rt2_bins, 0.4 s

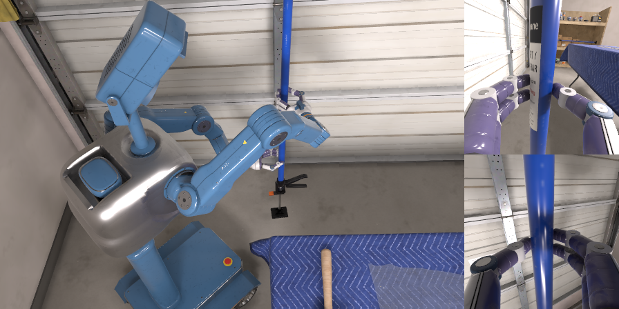R 637 -91 1163, 34 94 0, -94 34 0, 23, tips 0 -20 145, 12 21 146, -12 20 146. L 626 -80 746, 74 -67 -1, -67 -74 0, 24, tips 0 20 145, 12 -21 146, -12 -21 146. Camera -189 -842 2216, 36 50 -78, 74 -67 -9

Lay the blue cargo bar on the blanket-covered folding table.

0 127 128 152 128 128 128 238 128 128 128 128 128 128 128 128 128 129 128 152 128 128 128 237 128 128 128 128 128 128 128 128 128
